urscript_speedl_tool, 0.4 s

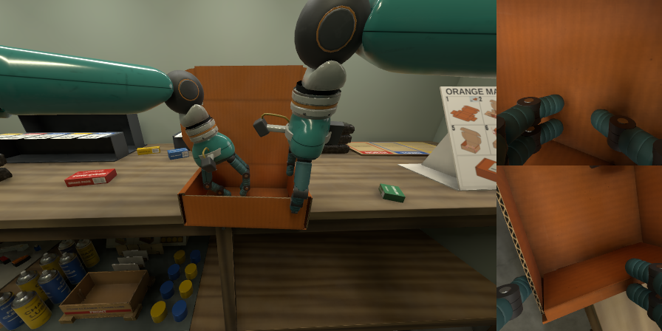R 92 159 283, 2 96 27, 22 -27 94, 78, tips 0 -47 145, 12 47 147, -12 48 146. L -36 211 351, 35 93 11, -94 35 -1, 22, tips 0 19 144, 12 -21 147, -12 -21 147. Base. Head -2 23. Camera 1056, 0 38 92, 100 0 0

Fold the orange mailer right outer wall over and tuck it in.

speedl(in_tool([-0.030, 0.074, -0.070, 0.01, 0.02, -0.28]), a=5) # right
rq_move(132) # right
set_thumb([0.000, -0.007, 0.000]) # right
set_index([0.000, -0.042, 0.000]) # right
set_middle([0.000, -0.038, 0.000]) # right
speedl(in_tool([0.000, -0.002, -0.001, 0.00, 0.00, 0.00]), a=5) # left
rq_move(158) # left
set_thumb([0.000, 0.000, 0.000]) # left
set_index([0.000, 0.000, 0.000]) # left
set_middle([0.000, 0.000, 0.000]) # left
set_base([0.000, 0.000, 0.000])
set_head([0.00, 0.00])
